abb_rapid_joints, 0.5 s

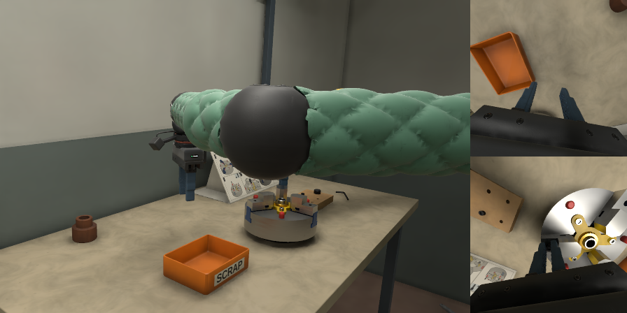R joints 77 26 -78 100 -101 98 30, 757 17 127, 0 0 -100, -67 74 0, 10. L joints 91 52 -93 92 90 -87 101, 850 350 152, 0 0 -100, 87 -50 0, 46. Torso joints 688. Base. Camera 208 1048 451, 57 -80 -21, -81 -59 5
T_ROB_R: MoveAbsJ [76.7,25.9,-77.8,100.4,-101.1,98.1,30.5], vmax, fine, tool0;
T_ROB_R: g_MoveTo 10.4;
T_ROB_L: MoveAbsJ [90.9,51.7,-93.1,92.3,90.2,-87.2,100.6], vmax, fine, tool0;
T_ROB_L: g_MoveTo 45.8;
Set_torso [687.7];
Set_base [0.0,0.0,0.0];

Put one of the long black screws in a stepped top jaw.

T_ROB_R: MoveAbsJ [76.2,25.8,-77.2,100.4,-101.4,98.6,41.9], vmax, fine, tool0;
T_ROB_R: g_MoveTo 25.4;
